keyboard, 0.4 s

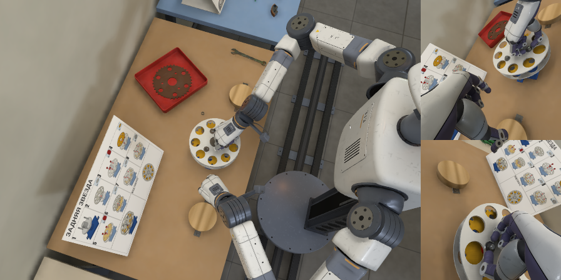R 103 1219 428, 0 100 0, -86 1 -51, 9, tips 18 30 106, 18 64 108, 6 44 74, -10 40 66, -21 39 59. L 59 1125 230, 0 100 -1, 53 -1 -85, 49, tips 15 -3 124, 15 -91 125, 6 -44 74, -10 -40 66, -22 -39 60. Base. Camera 1321, 3 94 35, 100 -4 0

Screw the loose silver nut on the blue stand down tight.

R> q24 x7 thumb 0 5 -1 index 1 -5 0 L> x1
